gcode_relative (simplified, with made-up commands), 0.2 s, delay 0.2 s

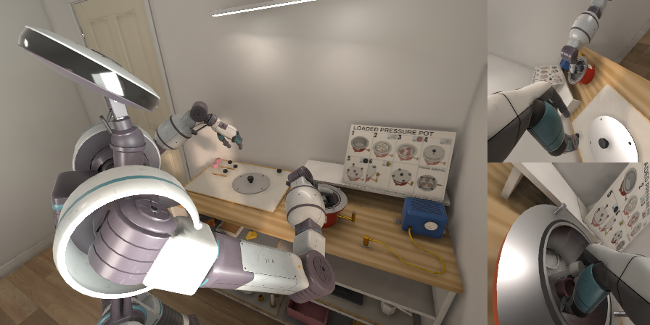R 789 22 863, 0 -36 -93, 100 3 -1, 25, tips 21 27 153, 22 88 154, 9 55 81. L 549 449 1140, 38 28 -88, -58 82 1, 27, tips 21 -25 153, 22 -91 155, 9 -54 93. Base. Camera 76 -598 1640, 39 79 -46, 87 -49 -10

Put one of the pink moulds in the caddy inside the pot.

T1 G91 G1 X0.0 Y0.0 Z0.0 A0.0 B0.0 C0.0 S25.2
T1 M100 (thumb) -0.5 -4.9 0.3
T1 M100 (index) 0.4 3.8 0.5
T2 G91 G1 X-0.2 Y31.6 Z-17.0 A-0.3 B0.4 C2.3 S37.2
T2 M100 (thumb) 0.0 6.3 0.0
T2 M100 (index) -0.5 -6.7 -0.1
